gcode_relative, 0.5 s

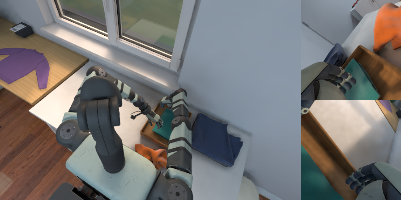R 605 27 63, 5 -18 -98, 1 98 -18, 38, tips 13 14 104, 17 65 105, 4 65 105, -11 66 102. L 447 27 61, 0 -22 -98, 0 98 -22, 39, tips 13 -14 105, 17 -65 106, 3 -66 106, -10 -66 102. Base. Camera -53 -147 1028, 55 25 -80, 49 -87 7

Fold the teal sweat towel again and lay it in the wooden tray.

T1 G91 G1 X-1.9 Y-2.5 Z1.1 A0.0 B0.0 C0.0 S38.3
T2 G91 G1 X0.4 Y-1.9 Z0.1
